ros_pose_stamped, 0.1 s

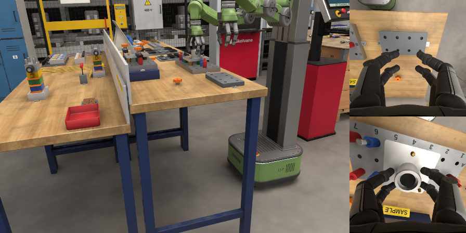R 539 6 978, 1 0 -100, -27 96 0, 55, tips 19 -36 146, 18 35 146, -18 35 146, -18 -35 146. L 529 417 1068, 0 0 -100, -1 100 0, 36, tips 19 26 147, 18 -26 147, -18 -26 147, -18 26 147. Base. Camera 1100 1610 1225, -23 -90 -37, -96 26 -4
right_pose: {position: {x: 0.5387, y: 0.0062, z: 0.9783}, orientation: {x: -0.134, y: 0.991, z: -0.001, w: 0.005}}
right_gripper: {position: 0.0548}
right_thumb: {thumb_x: 0.0186, thumb_y: -0.0357, thumb_z: 0.1459}
right_index: {index_x: 0.0184, index_y: 0.0351, index_z: 0.1462}
right_middle: {middle_x: -0.0184, middle_y: 0.0350, middle_z: 0.1462}
right_ring: {ring_x: -0.0184, ring_y: -0.0352, ring_z: 0.1463}
left_pose: {position: {x: 0.5286, y: 0.4168, z: 1.0680}, orientation: {x: -0.004, y: 1.000, z: -0.002, w: 0.002}}
left_gripper: {position: 0.0362}
left_thumb: {thumb_x: 0.0186, thumb_y: 0.0261, thumb_z: 0.1466}
left_index: {index_x: 0.0184, index_y: -0.0261, index_z: 0.1472}
left_middle: {middle_x: -0.0184, middle_y: -0.0262, middle_z: 0.1468}
left_ring: {ring_x: -0.0184, ring_y: 0.0262, ring_z: 0.1467}
base: {forward: 0.0000, left: 0.0000, turn_left: 0.000}

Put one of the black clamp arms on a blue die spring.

right_pose: {position: {x: 0.5378, y: 0.0065, z: 0.9850}, orientation: {x: -0.134, y: 0.991, z: -0.001, w: 0.005}}
right_gripper: {position: 0.0564}
right_thumb: {thumb_x: 0.0186, thumb_y: -0.0366, thumb_z: 0.1459}
right_index: {index_x: 0.0184, index_y: 0.0366, index_z: 0.1462}
right_middle: {middle_x: -0.0184, middle_y: 0.0357, middle_z: 0.1462}
right_ring: {ring_x: -0.0184, ring_y: -0.0368, ring_z: 0.1462}
left_pose: {position: {x: 0.5283, y: 0.4168, z: 1.0683}, orientation: {x: -0.004, y: 1.000, z: -0.001, w: 0.002}}
left_gripper: {position: 0.0363}
left_index: {index_x: 0.0184, index_y: -0.0262, index_z: 0.1471}
left_middle: {middle_x: -0.0184, middle_y: -0.0263, middle_z: 0.1468}
left_ring: {ring_x: -0.0184, ring_y: 0.0263, ring_z: 0.1467}
base: {forward: -0.0001, left: 0.0000, turn_left: 0.000}
